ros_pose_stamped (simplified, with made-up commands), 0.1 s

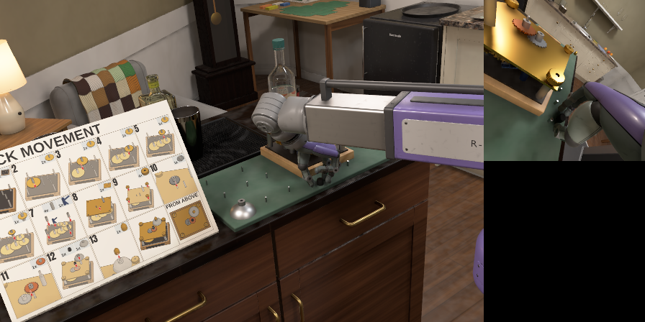R 547 309 27, 1 0 -100, 20 -98 0, 24, tips 15 28 122, 24 67 123, 6 67 123, -9 32 78, -18 33 70. Base. Camera -411 626 599, 88 -13 -45, -21 -97 -12
pose: {position: {x: 0.5468, y: 0.3092, z: 0.0271}, orientation: {x: 0.995, y: 0.100, z: 0.003, w: 0.000}}
gripper: {position: 0.0235}
thumb: {thumb_x: 0.0152, thumb_y: 0.0284, thumb_z: 0.1221}
index: {index_x: 0.0236, index_y: 0.0671, index_z: 0.1228}
middle: {middle_x: 0.0062, middle_y: 0.0668, middle_z: 0.1226}
ring: {ring_x: -0.0088, ring_y: 0.0317, ring_z: 0.0779}
little: {little_x: -0.0184, little_y: 0.0326, little_z: 0.0699}
base: {forward: 0.0000, left: 0.0000, turn_left: 0.000}

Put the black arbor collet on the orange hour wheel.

pose: {position: {x: 0.5467, y: 0.3094, z: 0.0269}, orientation: {x: 0.995, y: 0.100, z: 0.002, w: 0.000}}
gripper: {position: 0.0188}
thumb: {thumb_x: 0.0152, thumb_y: 0.0324, thumb_z: 0.1221}
index: {index_x: 0.0236, index_y: 0.0641, index_z: 0.1228}
middle: {middle_x: 0.0062, middle_y: 0.0638, middle_z: 0.1226}
ring: {ring_x: -0.0088, ring_y: 0.0310, ring_z: 0.0767}
little: {little_x: -0.0181, little_y: 0.0329, little_z: 0.0703}
